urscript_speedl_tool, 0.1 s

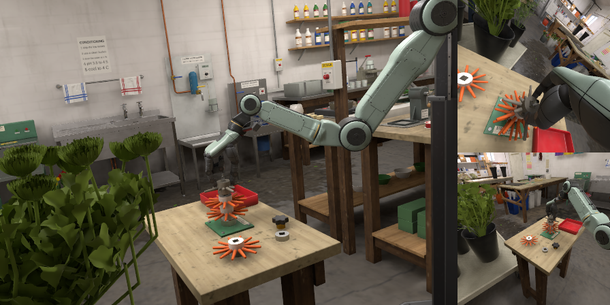R -61 347 1191, 0 100 0, -98 0 -19, 22, tips 20 27 149, 20 84 150, 8 53 83, -13 49 74. Camera 508, -3 21 98, 99 12 0

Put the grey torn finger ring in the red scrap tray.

speedl(in_tool([-0.001, 0.005, -0.117, 0.00, 0.00, 0.00]), a=5)
rq_move(239)
set_thumb([0.000, 0.000, 0.000])
set_index([0.000, 0.000, 0.000])
set_middle([0.000, 0.001, -0.015])
set_ring([0.000, 0.010, -0.017])
